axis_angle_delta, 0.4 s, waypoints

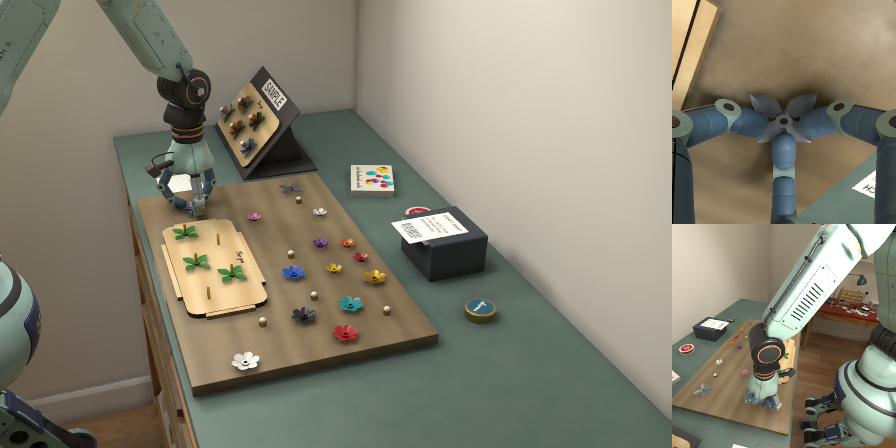R 374 179 22, -1 0 -100, -4 100 0, 17, tips 0 -21 132, 19 10 132, -6 3 133. Base. Camera 172 -1209 761, 30 82 -49, 94 -33 1

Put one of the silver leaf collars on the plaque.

position: 0.0 0.0 1.0; rotation: 0.00 0.00 -1.00 1.0; gripper: 0.2; thumb: 0.0 0.4 -0.1; index: -0.5 -0.3 -0.2; middle: 0.5 -0.3 -0.4
base: 0.0 0.0 0.0
